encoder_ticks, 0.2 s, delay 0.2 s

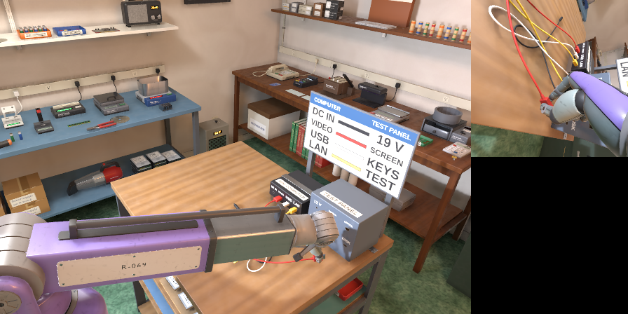R joints 40 82 166 33 -64 -110, 648 -392 57, 23 -38 -90, 63 76 -16, 0, tips 20 43 121, 16 62 122, 7 33 70, -8 28 64, -17 30 56. Torso joints 702. Base. Camera -114 -554 825, 74 45 -50, 53 -85 2
2500,2980,166,2418,1325,793,0,20,43,121,16,62,122,7,33,70,-8,28,64,-17,30,56,702,0,0,2048

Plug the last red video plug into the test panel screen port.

2537,2937,178,2530,1320,781,0,19,56,115,18,47,118,7,32,70,-8,29,63,-17,31,57,702,0,0,2048
